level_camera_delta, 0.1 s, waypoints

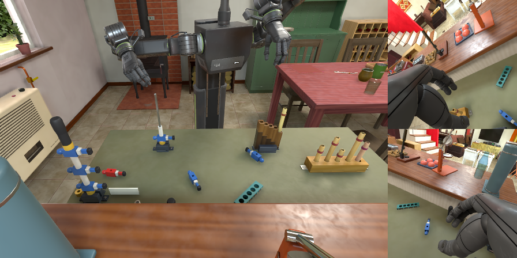R -178 281 713, 50 86 4, 7 0 -100, 29, tips 12 18 105, 20 60 105, 6 60 105, -8 34 55, -18 33 50. L 265 214 712, 0 100 0, -33 0 95, 45, tips 13 -11 104, 20 -68 105, 5 -68 105, -8 -34 56, -18 -33 50. Base. Camera 643, -1 58 82, 100 3 0

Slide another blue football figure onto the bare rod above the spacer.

R500501500499499500501t500501500i500500500m500500500r500500499l500500499 L500500500500500500501t500500500i500500500m500500501r500500500l500500501 B501492538
